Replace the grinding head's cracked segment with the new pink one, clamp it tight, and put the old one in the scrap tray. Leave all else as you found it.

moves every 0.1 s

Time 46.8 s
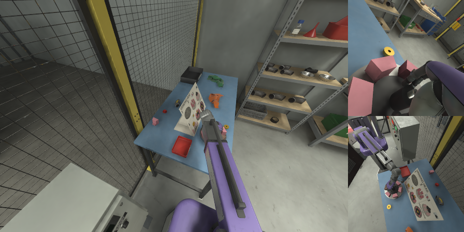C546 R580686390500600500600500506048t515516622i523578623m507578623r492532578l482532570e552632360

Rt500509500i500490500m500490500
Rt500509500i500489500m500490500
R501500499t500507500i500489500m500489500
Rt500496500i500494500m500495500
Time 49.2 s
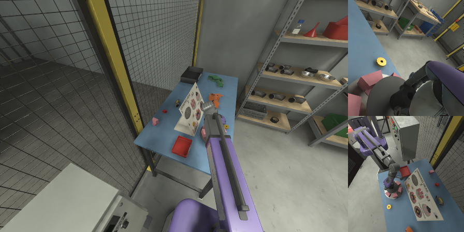C546 R580666390500600500600500506028t515524621i523566623m505567623r492528564l483531557e552617359

R500485499
hold
hold
hold
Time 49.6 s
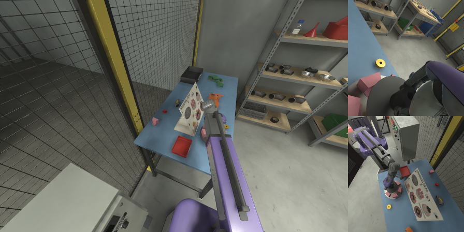C546 R580664390500600500600500506028t515524621i523566623m505567623r492528564l483531557e552615359

R501497498
hold
R501497498
R501497498
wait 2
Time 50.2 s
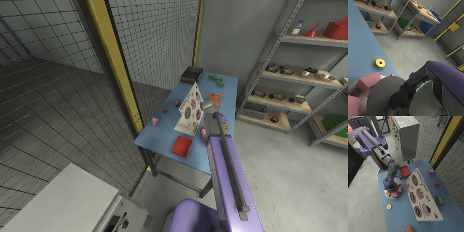C546 R580665390500600500600500506028t515524621i523566623m505567623r492528564l483531557e552615359

R503494508
R506492518
R509493530
R511495538
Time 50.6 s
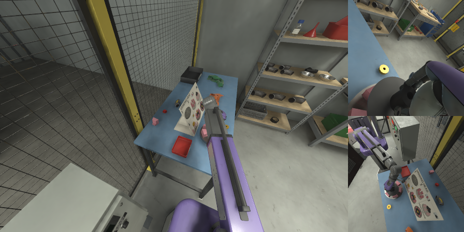C546 R583664400500600499600500506028t514524621i523566623m505567623r492528564l483531557e554614367

R513498543
R514500545
R514504544
R513508543
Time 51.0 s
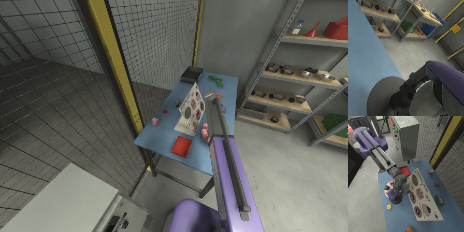C546 R589666420500600499600500506028t514524621i523566623m505567623r492528564l483531557e559615387

R513515541
R512522536
R510532527
R508538518
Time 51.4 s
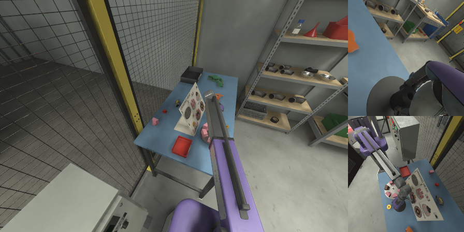C546 R593679435500600499600500506028t514524621i523566623m505567623r492528564l483531557e563625403

R505540509
R503538503
R501531500
R501523498
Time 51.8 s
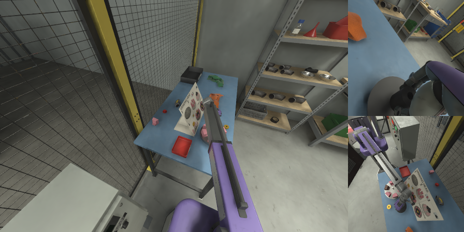C546 R594696437500600500600500506028t514524621i523566623m505567623r492528564l483531557e564641406

R500513498
R500507498
R500501499
Rt502531488i498482495m501483494
